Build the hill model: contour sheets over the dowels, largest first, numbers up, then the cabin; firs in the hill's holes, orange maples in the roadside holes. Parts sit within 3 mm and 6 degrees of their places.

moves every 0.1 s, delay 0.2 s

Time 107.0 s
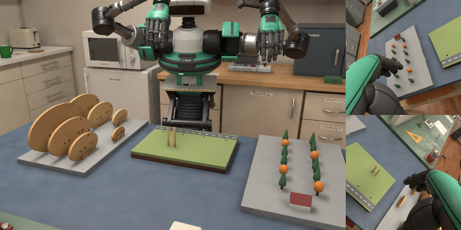C521 R491536525499600501485500401096t515488623i521606624m504606625r487607622l472604602e424519587 L578546514500600500516500599096t515512623i521394624m504394625r487393622l472396602e634548584

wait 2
Li501500500r500511501l500502501
Li502500500m501500500r500542494l502524507
Lm502500500r502564467l506554496
Li502500500r503553448l507562468
Lr502525453l504540454
Lr501504475l502513464
hold
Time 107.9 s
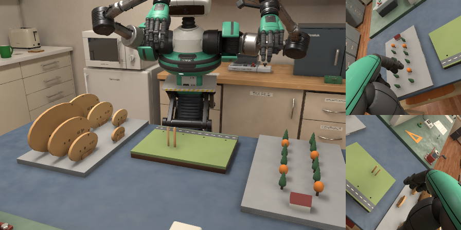C521 R491536525499600501485500401096t515488623i521606624m504606625r487607622l472604602e424519587 L578546514500600500516500599096t515512623i523395624m506394625r490460582l478458588e634548584

Li500502501r500500497l501499494
R494500503 Lt500494501i500509501m500506500
R485500506 Lt500489501i500514501m500512500l500500497
R474499510 Lt500489501i500512500m500512500
R463499515 L499499501t500488500i500510499m500512500
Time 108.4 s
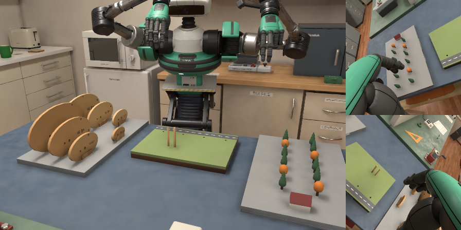C521 R489536525499600501485500401096t515488623i521606624m504606625r487607622l472604602e422520588 L578547514500600500516500599095t515509624i524401626m506397625r490460567l479461561e634548584

R455500518 Lt500487500i500511500m500512500
R450500520 Lt500487500i500512500m500512500
R449500520 Lt500487500i500511500m500512500
R449500520 Lt500490500i500505500m500506500
R449500520 Lt500497500i500504500m500505500
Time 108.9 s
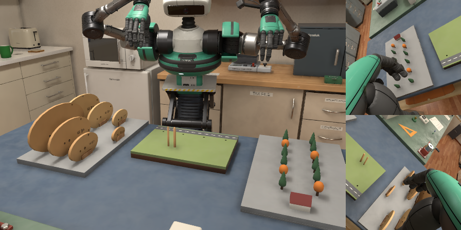C521 R466536534500600500485500401096t515488623i521606624m504606625r487607622l472604602e405527603 L578546514500600500516500599057t515490624i524419625m506416625r490460566l478461560e634548584

R449499520 Lt500498500m500504500
R449499520 Lt500498500i500503500r500500499
R449499520 Lt501485498i499508499m500507498r500500497l501500498
R449500520 Lt500498500i500501500m500502500r500500499l501500500
R449500520 Lt500502500i500498500m500499500r500500501
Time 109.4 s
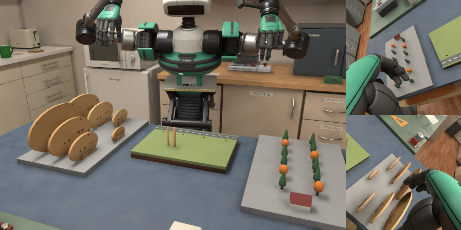C521 R438536545500600500485500401096t515488623i521606624m504606625r487607622l472604602e393535624 L578546514500600500516500599042t515482624i524426625m506424625r490460566l478461560e634548584

R452500519500500501500 Ll500500501
R455499517
R464499514
R475500510
R486500506
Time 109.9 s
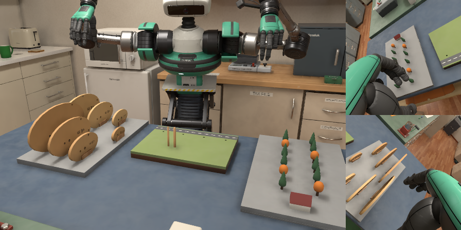C521 R412536555500600500485500401096t515488623i521606624m504606625r487607622l472604602e390541641 L578546514500600500516500599042t515482624i524425625m506425625r490460566l479461560e634548584

hold
R499500500
hold
hold
B502497498
